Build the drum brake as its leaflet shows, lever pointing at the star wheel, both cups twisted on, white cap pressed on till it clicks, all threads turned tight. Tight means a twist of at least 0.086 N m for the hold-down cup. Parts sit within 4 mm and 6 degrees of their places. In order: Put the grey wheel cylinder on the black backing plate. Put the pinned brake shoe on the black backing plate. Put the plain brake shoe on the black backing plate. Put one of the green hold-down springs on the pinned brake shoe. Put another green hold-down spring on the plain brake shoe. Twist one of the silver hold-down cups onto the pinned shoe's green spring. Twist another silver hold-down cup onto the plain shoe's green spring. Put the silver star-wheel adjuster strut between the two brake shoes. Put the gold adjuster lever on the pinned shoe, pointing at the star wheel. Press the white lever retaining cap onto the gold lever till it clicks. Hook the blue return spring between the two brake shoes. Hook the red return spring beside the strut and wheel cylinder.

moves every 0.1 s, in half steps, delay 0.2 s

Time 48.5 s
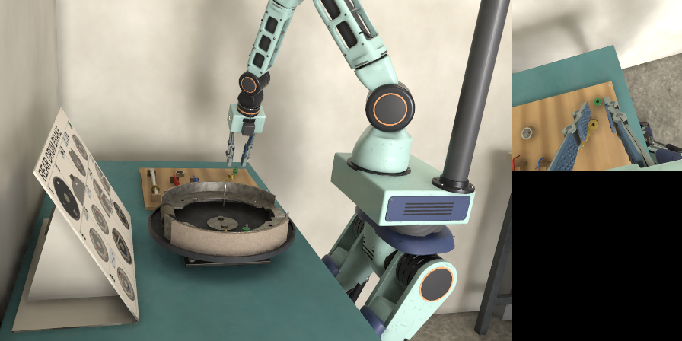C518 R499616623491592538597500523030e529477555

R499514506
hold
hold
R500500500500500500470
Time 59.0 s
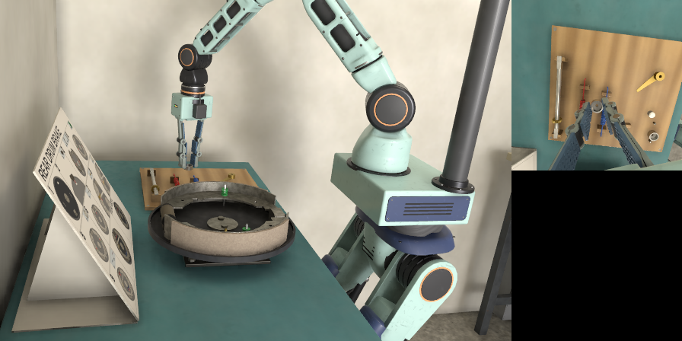C518 R467607586500600500580500559023e523482553

R535472409499484498500
R535474406499482498500
R536474403499482498500
R534476404501484497500
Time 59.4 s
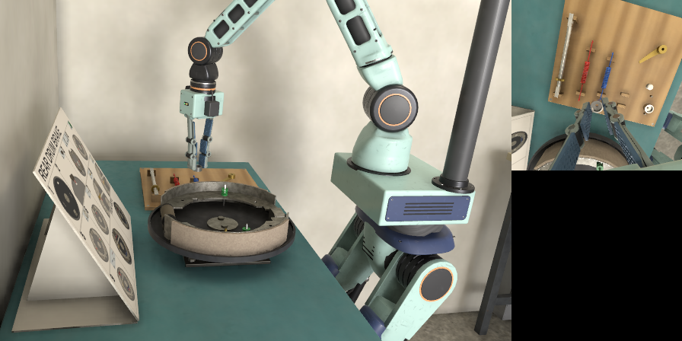C518 R475601566500600500572500569023e533473543

R536478403499484498500
R538480402499482498500
R538482402499482498500
R536486403499482498500
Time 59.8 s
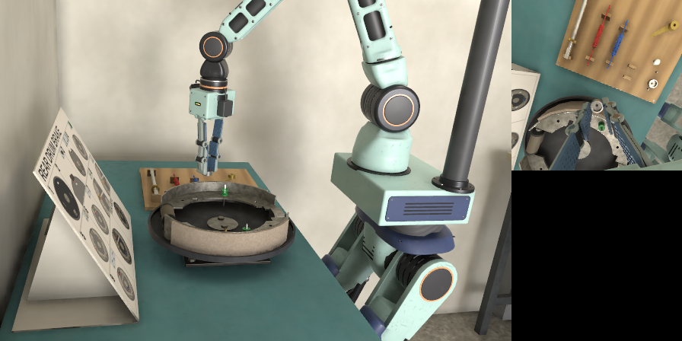C518 R482596544500600501562500578023e545466536

R536486403499484498500
R536488403499484498500
R536490400499482498500
R535490402497482499500
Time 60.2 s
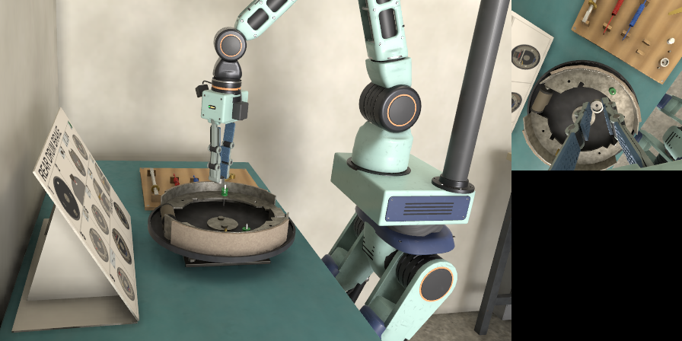C518 R489593526500600501553499585023e553463532

R536490403497484499500
R538492402499484498500
R536494403499482498500e511502473
R535500409497484499500
